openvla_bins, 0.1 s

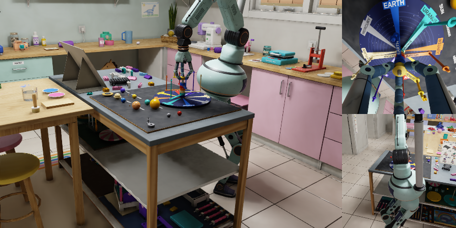R 68 -208 1853, 1 92 40, -90 -17 40, 27, tips 0 -20 146, 18 12 146, -19 11 146. Base. Camera 1331, 2 -94 -34

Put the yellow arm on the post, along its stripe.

128 132 129 128 128 128 21 128 128 128 128 128 128 128 128 128 128 128 128
